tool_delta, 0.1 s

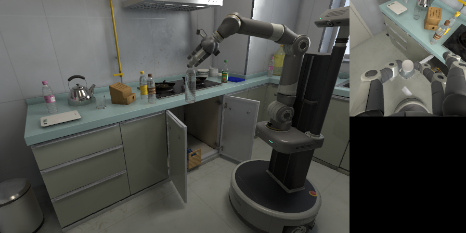R 89 147 1095, -70 69 18, 22 -3 97, 23, tips 0 -25 175, 30 95 176, 0 21 178, -30 94 176. Base. Camera 1290, -1 39 92, 100 3 0

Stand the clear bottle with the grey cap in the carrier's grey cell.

R500498498500500500485t500524490i500500500m500464483r500500500 B475501459
